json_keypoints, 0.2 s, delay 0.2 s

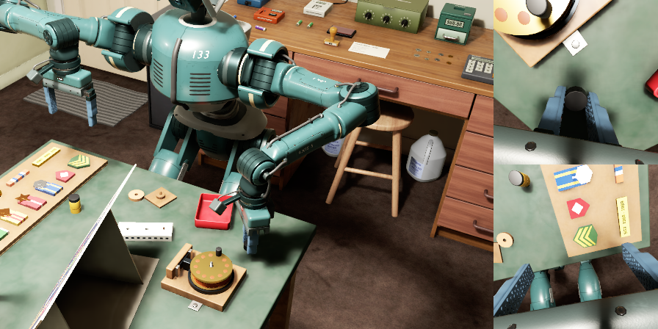R 390 -147 961, 0 0 -100, 0 -100 0, 110. L 454 371 817, 0 -1 -100, -76 -65 0, 26. Base. Camera 1350 741 1707, -75 -33 -57, -43 90 5
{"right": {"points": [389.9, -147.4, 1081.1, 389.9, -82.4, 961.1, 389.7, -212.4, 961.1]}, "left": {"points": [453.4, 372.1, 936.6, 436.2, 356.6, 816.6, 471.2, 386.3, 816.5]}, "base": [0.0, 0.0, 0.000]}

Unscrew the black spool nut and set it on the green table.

{"right": {"points": [389.7, -147.3, 1080.9, 389.7, -82.3, 960.9, 389.6, -212.3, 960.9]}, "left": {"points": [453.4, 371.9, 914.3, 439.6, 358.9, 794.3, 468.6, 383.5, 794.3]}, "base": [-0.2, 0.0, 0.000]}
